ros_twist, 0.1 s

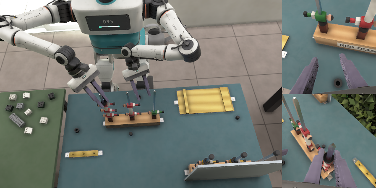R 510 -21 962, 41 46 -79, 74 -67 0, 23. L 392 154 792, 56 25 -79, 40 -92 0, 52. Base. Camera 943 182 1835, -47 -3 -88, 1 100 -4

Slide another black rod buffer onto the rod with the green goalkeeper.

right_twist: {linear: {x: 0.000, y: 0.000, z: 0.000}, angular: {x: 0.00, y: 0.00, z: 0.00}}
right_gripper: {position: 0.000}
left_twist: {linear: {x: -0.094, y: -0.089, z: -0.070}, angular: {x: 0.01, y: 0.02, z: 0.42}}
left_gripper: {position: 0.037}
cmd_vel: {linear: {x: 0.000, y: 0.000}, angular: {z: 0.00}}
